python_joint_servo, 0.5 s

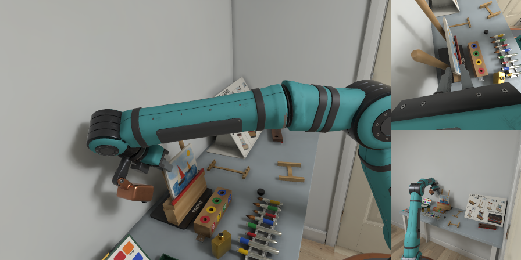R joints -28 20 75 -34 107 -68, 754 231 205, -7 -64 -77, -99 -1 10, 20. Camera 356 695 588, 47 -78 -42, -87 -48 -8
arm.servo_j([-0.484, 0.352, 1.304, -0.586, 1.867, -1.194])
arm.gripper.move(0.020)

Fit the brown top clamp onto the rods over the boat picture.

arm.servo_j([-0.501, 0.298, 1.302, -0.546, 1.932, -1.232])
